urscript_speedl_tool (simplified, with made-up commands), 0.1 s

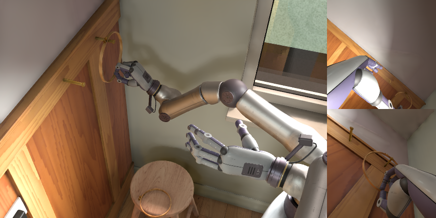R -189 929 1085, -95 9 29, -9 -100 3, 0, tips 17 42 113, 23 55 114, 6 31 79, -11 27 70. L 123 652 563, -39 16 91, 92 17 36, 106, tips 17 12 136, 28 -115 137, 5 -116 138, -18 -116 134. Camera 1928, 0 72 69, 100 0 0

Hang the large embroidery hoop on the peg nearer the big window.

right: speedl(in_tool([-0.006, -0.019, 0.008, 0.00, 0.00, 0.00]), a=5)
right: rq_move(255)
right: set_thumb([0.000, 0.000, 0.000])
right: set_index([0.000, 0.000, 0.000])
right: set_middle([0.000, 0.000, 0.000])
right: set_ring([0.000, 0.000, 0.000])
left: speedl(in_tool([0.000, 0.000, 0.000, 0.00, 0.00, 0.00]), a=5)
left: rq_move(0)
left: set_thumb([0.000, 0.000, 0.000])
left: set_index([0.000, 0.000, 0.000])
left: set_middle([0.000, 0.000, 0.000])
left: set_ring([0.000, 0.000, 0.000])
